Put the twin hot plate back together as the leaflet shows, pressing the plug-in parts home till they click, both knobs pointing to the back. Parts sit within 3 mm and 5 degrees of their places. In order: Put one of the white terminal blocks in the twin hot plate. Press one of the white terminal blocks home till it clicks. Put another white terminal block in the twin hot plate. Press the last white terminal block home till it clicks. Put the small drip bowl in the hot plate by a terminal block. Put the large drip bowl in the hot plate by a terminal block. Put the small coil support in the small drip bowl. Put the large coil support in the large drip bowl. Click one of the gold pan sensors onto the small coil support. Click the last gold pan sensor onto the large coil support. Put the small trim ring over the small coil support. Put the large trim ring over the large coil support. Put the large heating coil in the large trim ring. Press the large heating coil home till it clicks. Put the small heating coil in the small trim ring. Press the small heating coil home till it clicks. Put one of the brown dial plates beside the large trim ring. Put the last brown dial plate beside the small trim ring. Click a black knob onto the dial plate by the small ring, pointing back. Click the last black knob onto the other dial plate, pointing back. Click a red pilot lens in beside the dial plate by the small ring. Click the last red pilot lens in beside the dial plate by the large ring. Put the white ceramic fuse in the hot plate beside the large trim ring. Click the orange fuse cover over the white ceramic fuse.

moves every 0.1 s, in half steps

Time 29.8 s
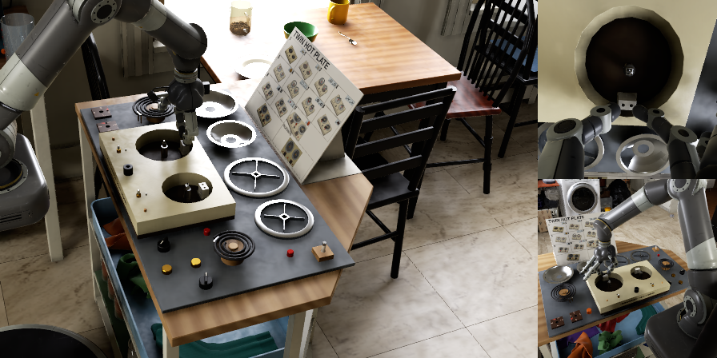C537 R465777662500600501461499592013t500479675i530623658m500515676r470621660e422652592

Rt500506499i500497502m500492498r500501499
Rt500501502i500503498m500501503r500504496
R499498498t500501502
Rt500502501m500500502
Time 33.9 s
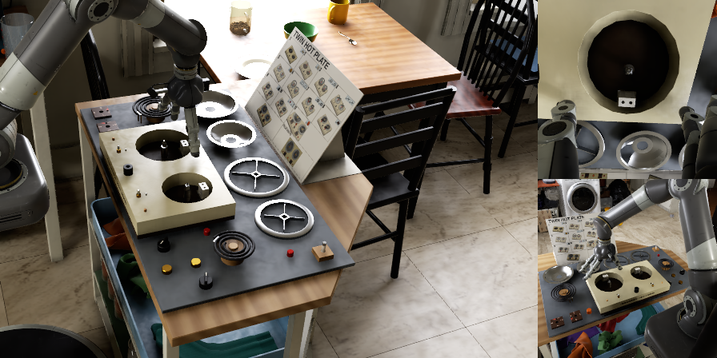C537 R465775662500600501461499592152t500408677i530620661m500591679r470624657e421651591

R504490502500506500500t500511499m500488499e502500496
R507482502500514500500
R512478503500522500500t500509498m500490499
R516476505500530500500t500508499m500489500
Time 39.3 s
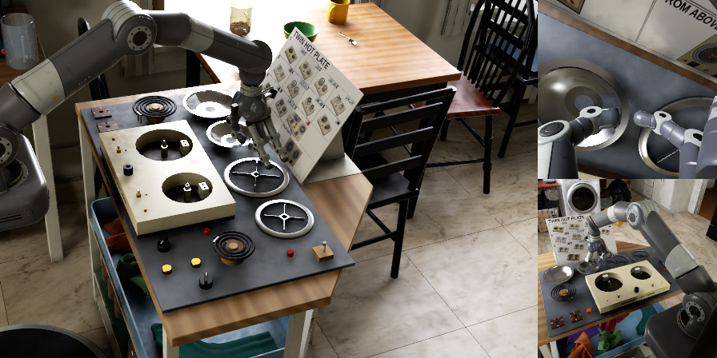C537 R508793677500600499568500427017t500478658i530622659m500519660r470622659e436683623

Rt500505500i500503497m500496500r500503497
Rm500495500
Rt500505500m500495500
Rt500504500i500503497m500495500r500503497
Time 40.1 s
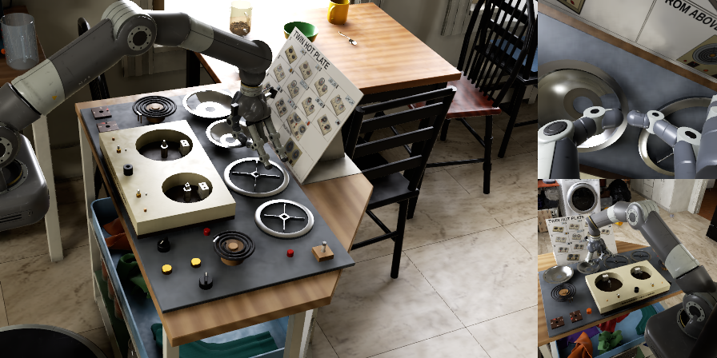C537 R508793677500600499568499427003t500483658i530620661m500509659r470620661e436683623

R500498500t500505498
R500494500i500501499m500497499r500501499
R502486499t500502500
R499466498m500496498
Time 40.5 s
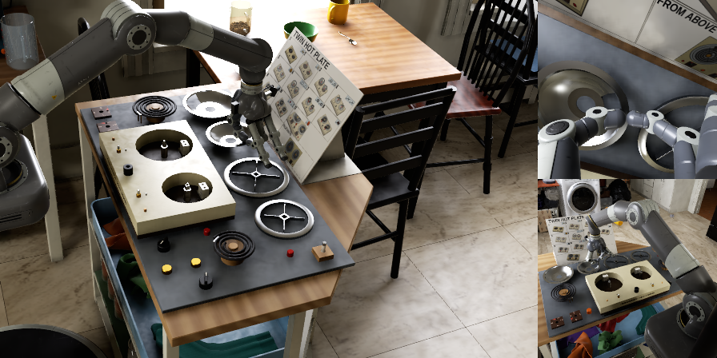C537 R508791676500600499568499427000t500486657i530618663m500509659r470618663e436683622

R499448498t500502499
R500456500
R500476500
hold
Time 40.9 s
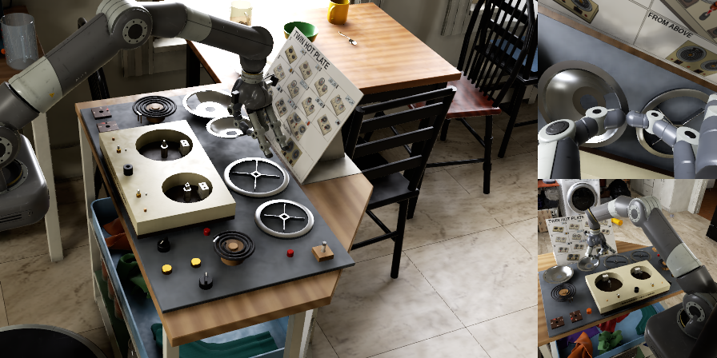C537 R508783676500600499568499427000t500485658i530618663m500508659r470618663e434679621

hold
hold
hold
R496482488501494502500
R491462474501486502500
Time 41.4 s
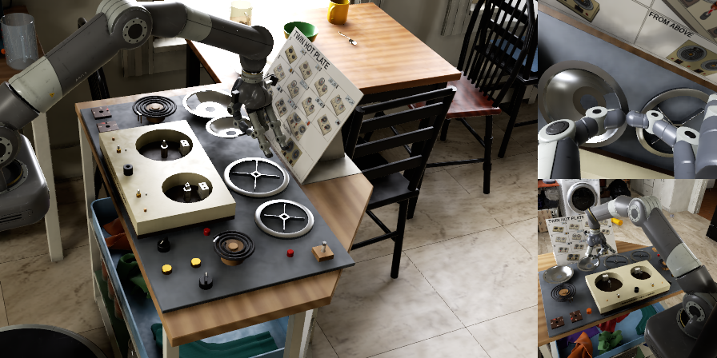C537 R508782676500600499569500428000t500485658i530618663m500508659r470618663e434678620

R484442452500474500500
R477434437500464500500
R472434421500456500500e470426430
R467444407500448500500
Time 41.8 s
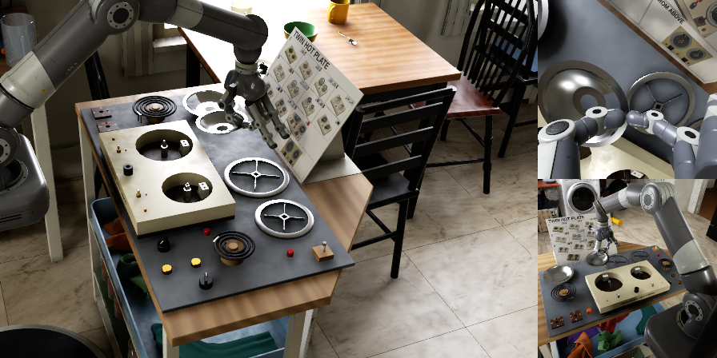C537 R503769663501600500586499448000t500485658i530618663m500508659r470618663e428663609

R464462397500444503500
R463478395500440503500
R462488393500440503500
R462492391498440501500
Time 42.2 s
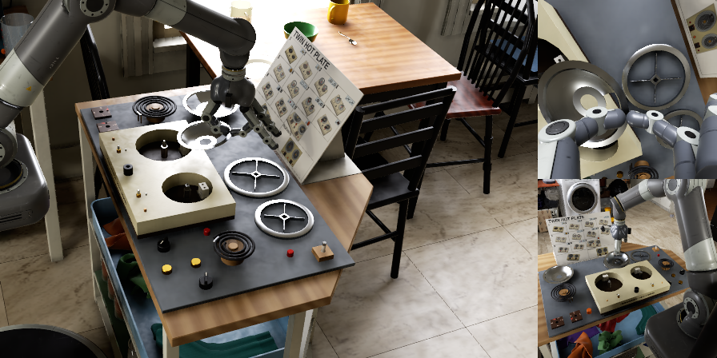C537 R495763640501600501600499491000t500485658i530618663m500508659r470618663e419650593

R464500397498444501500
R467510410498450504500
R475528434498462504500
R486542458498476501500
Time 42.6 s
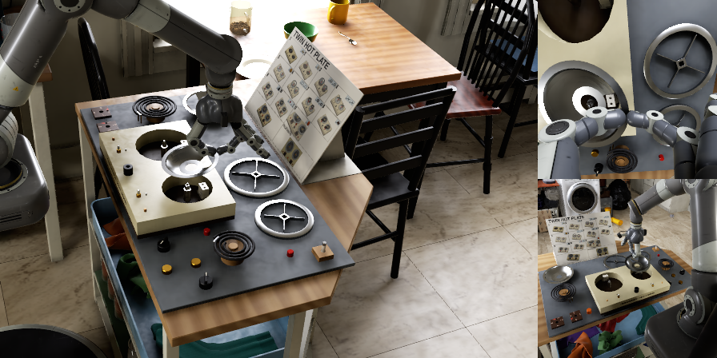C537 R488765620500600501596500529000t500485658i530618663m500508659r470618663e413644583

R493540478498488501500
R496528488498494501500
R498514494
hold
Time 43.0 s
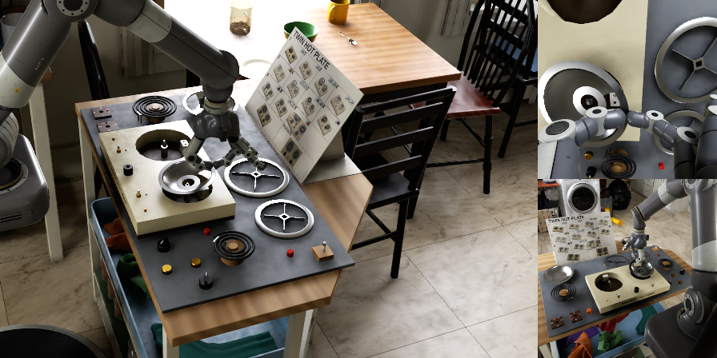C537 R487772617499600500594501535000t500485658i530618663m500508659r470618663e415646582

hold
hold
R502510499
R503522498
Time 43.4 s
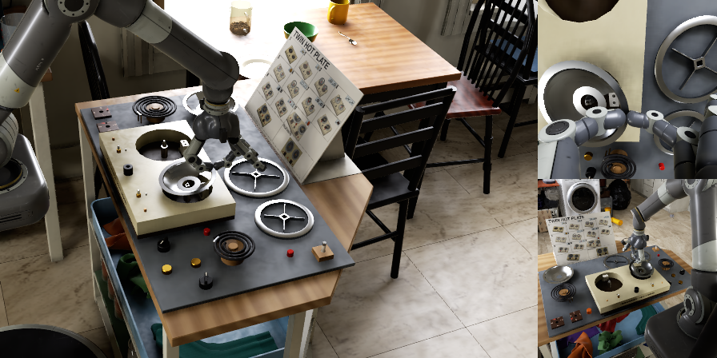C537 R487773617499600500594501535000t500485658i530618663m500508659r470618663e415646582

R502524499502500499500
R501518502
R500516500
R500516500
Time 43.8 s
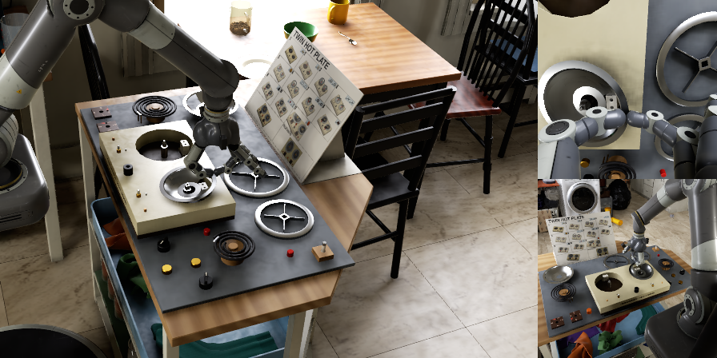C537 R487778617500600500594500535000t500485658i530618663m500508659r470618663e417647582

R500516500
R500514500
R500516500
R500516500
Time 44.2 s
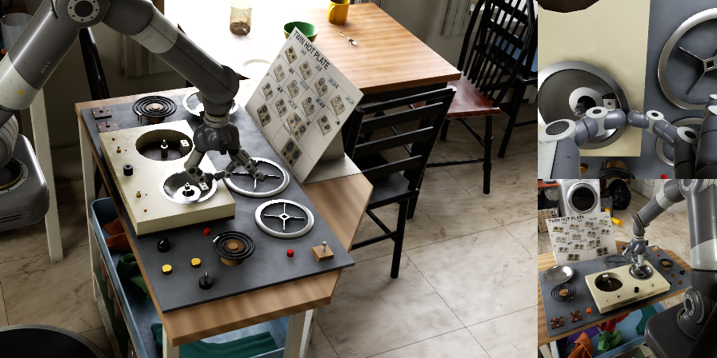C537 R488781617500600500594500535000t500486657i530618663m500509659r470618663e419649583

R498510501
R498506501
hold
hold
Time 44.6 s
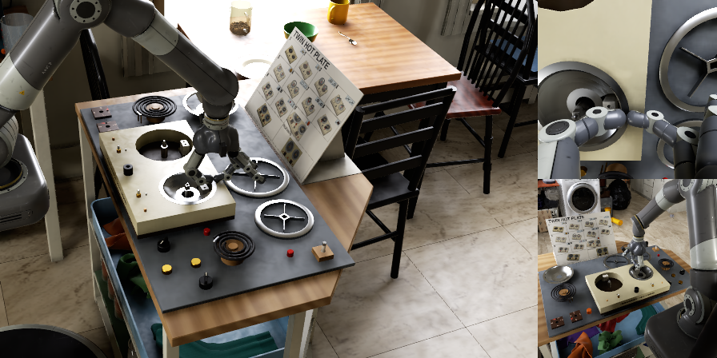C537 R487783617500600500594500535000t500486657i530618663m500509659r470618663e420649583

hold
Rt500501500i500502499m500498499r500502499
Rt500499500i500501500m500499500r500501500
Rt500498500m500502500
Rt500497500m500503500
Rt500496500i500499501m500505500r500499501
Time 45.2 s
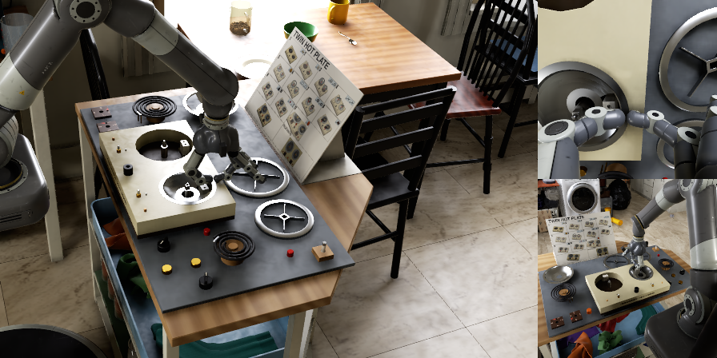C537 R487782617500600500594500535003t500484657i530618663m500510659r470618663e420649583

Rt500493500i500502499m500509500r500502499
Ri500504496m500508500r500504496
Ri500506495m500506501r500506495
Ri500505496r500505496
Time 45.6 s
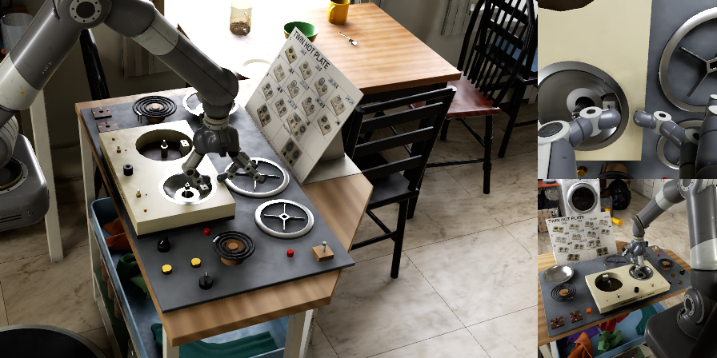C537 R487782617500600500594500535017t500478657i530618662m500519660r470619662e420649583

Rt500500501
R498490501t500500501i500503497r500503497
R498472507500502500500i500502498r500502498
R493460528500504500500t500501500i500502498m500499500r500502498
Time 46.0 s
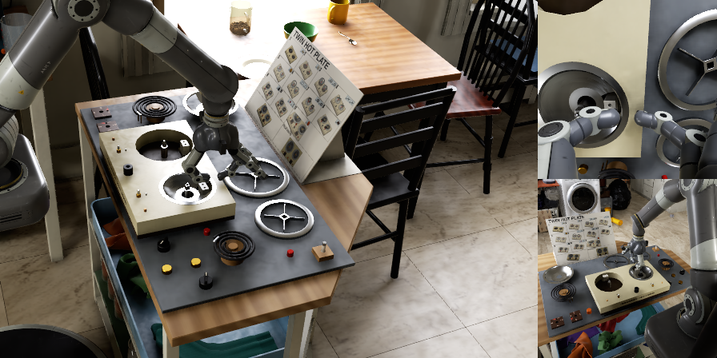C537 R487780617500600500594500534019t500478658i530623658m500520660r470623658e418648583

R487458555499506498500
R479466579499508498500
R477478593500508497500
R475488597502510499500
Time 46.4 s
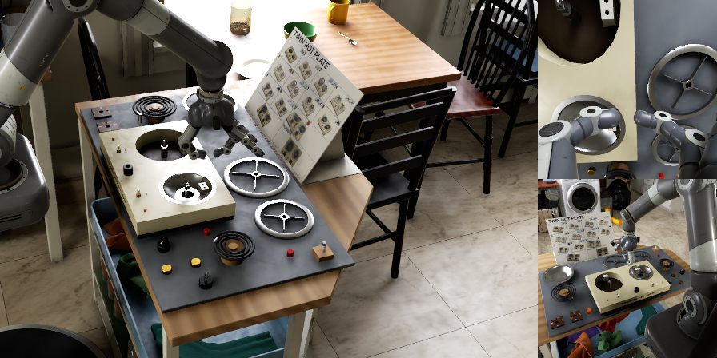C537 R483772633502600500596498529017t500478658i530625657m500519660r470625657e414646589

R475492599502510499500
R473494601500510497500e502510539
R473494601500510497500
R475496599500510497500
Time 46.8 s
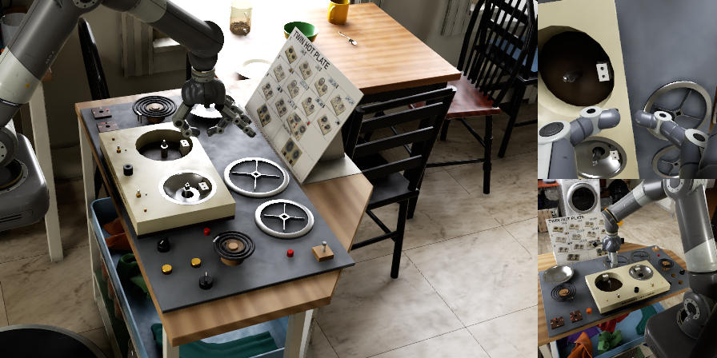C537 R478771655503600500598497521017t500478658i530625657m500519660r470625657e414649598

R475496602502510496500
R473498601502510496500
R475500599502510499500
R475502599502508499500
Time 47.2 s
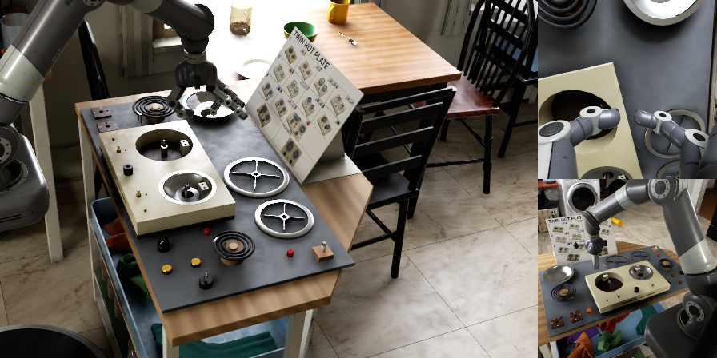C537 R472770677505600500599495512017t500478658i530625657m500519660r470625657e415653610

R475506599502508496500
R473510601502510496500
R474516598500510497500
R477520598500510497500
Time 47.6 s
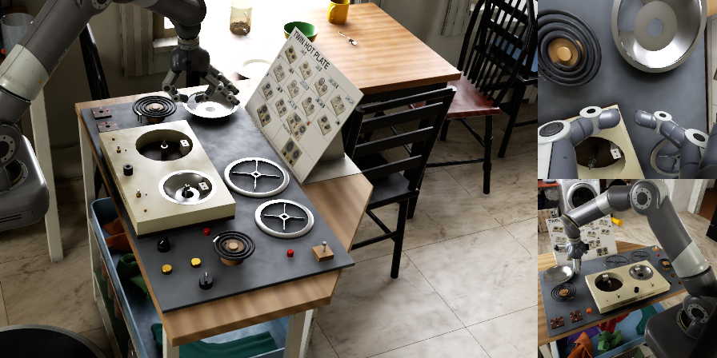C537 R466772700507600500600493505017t500478658i530625657m500519660r470625657e414662624

R477524598502510496500
R476524594502508496500
R478524587502508496500
R481524575502508496500
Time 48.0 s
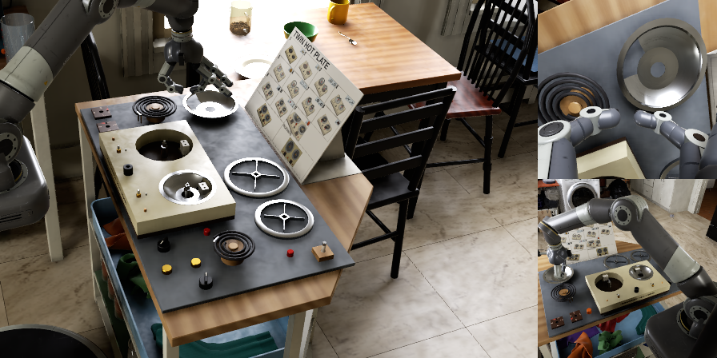C537 R461778720509600499600491498017t500478658i530625657m500519660r470625657e412674639

R485522559500506497500
R488518544502504499500
R492516529
R496512515
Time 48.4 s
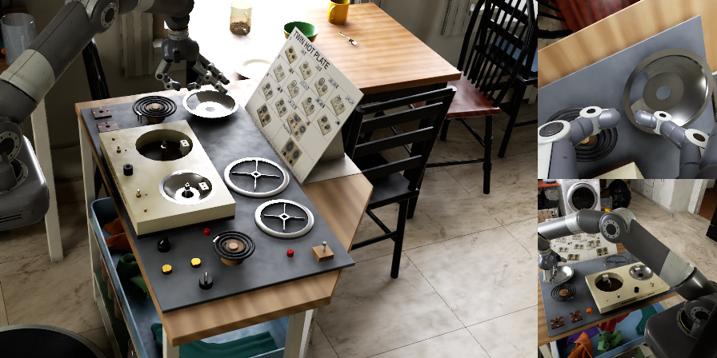C537 R458782731510600499599490494017t500478658i530625657m500519660r470625657e411683646

hold
hold
hold
hold
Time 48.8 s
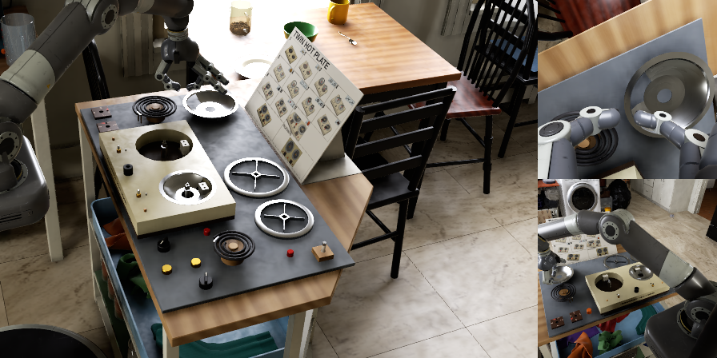C537 R458783732510600499599490494017t500478658i530625657m500519660r470625657e411684647

R500500500500502500500
R502500499
hold
hold
hold
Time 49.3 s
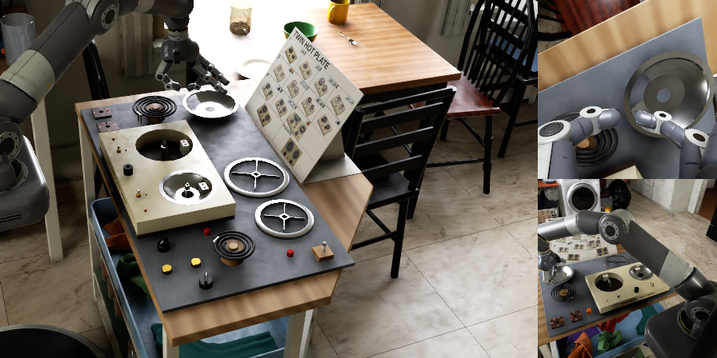C537 R458783731510600499599490493017t500478658i530625657m500519660r470625657e411684647

R501494502500488500500
R501490502500474500500
R501488502501460502500e518494487
R500488503500448503500
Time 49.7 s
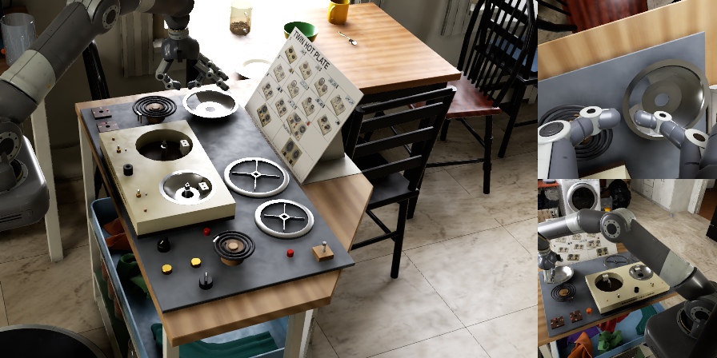C537 R458781732509600501599490512017t500478658i530625657m500519660r470625657e413683645

R501490502498442501500
R500492503500440503500
R502494503500438503500
R502496503500438503500
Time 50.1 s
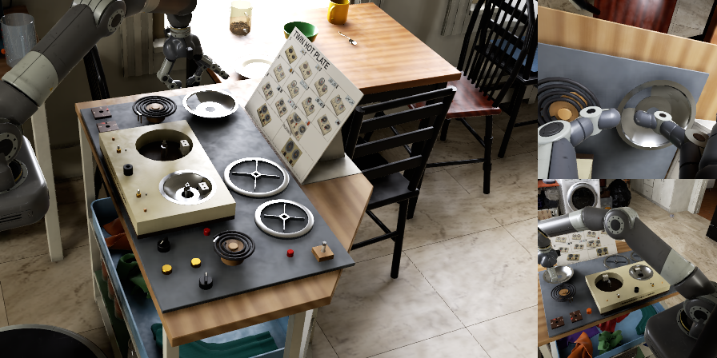C537 R459779733507600504583492555017t500478658i530625657m500519660r470625657e416683643

R502498503498438501500
R501496504498438501500
R501498504498438501500
R502500503498438501500
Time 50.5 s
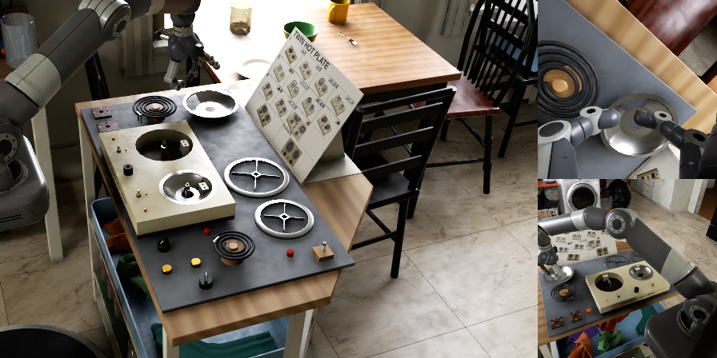C537 R459779734503600506548494587017t500478658i530625657m500519660r470625657e419685642

R500500503498436501500
R502500503498438501500
R502500503497438500500
R501500504497438500500
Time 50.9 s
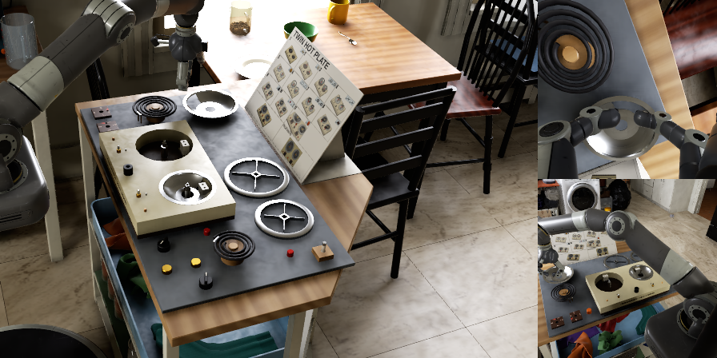C537 R459779734500600505501495600017t500478658i530625657m500519660r470625657e421689642

R499502506497438500500
R501504504497438500500
R502504503497436500500
R501504504497436500500
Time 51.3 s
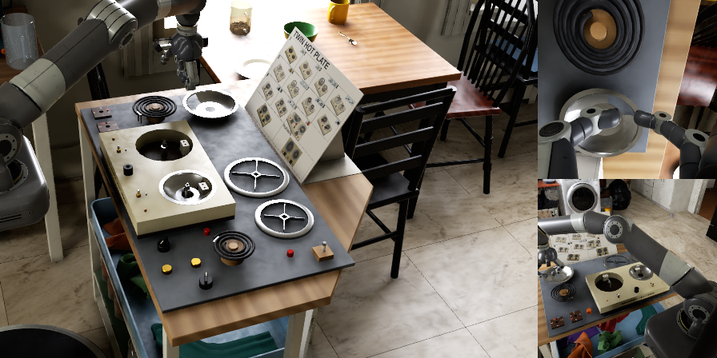C537 R459780735499600502454497589017t500478658i530625657m500519660r470625657e422693644

R501504504499438498500
R501506504499438498500
R500506503499442498500
R501506504499446498500
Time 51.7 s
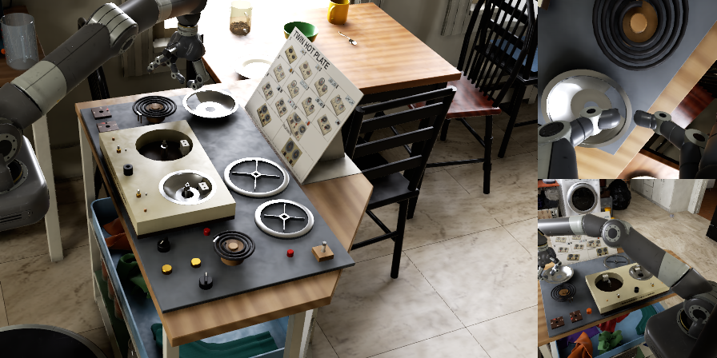C537 R459781736499600501419498558017t500478658i530625657m500519660r470625657e422697646

R500506503499454498500
R500508503499464498500
R500508500499476498500
R500506500500484500500
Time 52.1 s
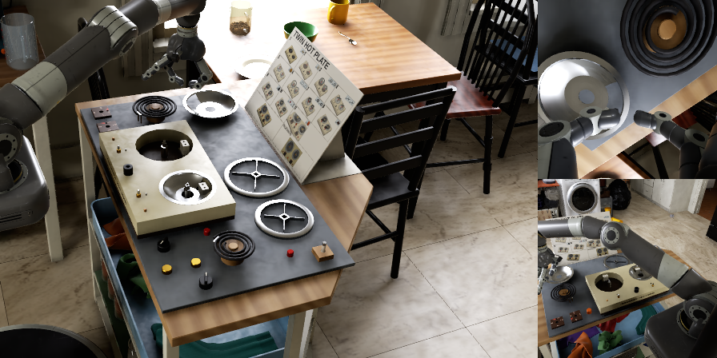C537 R459782737500600500406500533017t500478658i530625657m500519660r470625657e422699647

R500504500
R500502500500498500500e505504496
hold
hold
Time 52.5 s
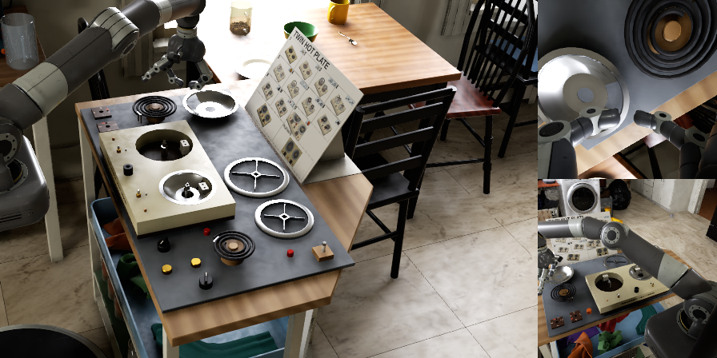C537 R459783737500600500404500529017t500478658i530625657m500519660r470625657e422699647

R500510500
R498522501502502499500
R498528501
R500526500
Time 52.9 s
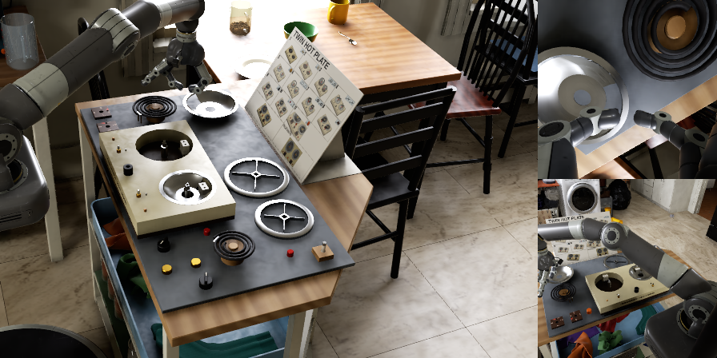C537 R459787737500600500405500530017t500478658i530625657m500519660r470625657e423700647

R502526499
R502524499
R500518500
R500512500
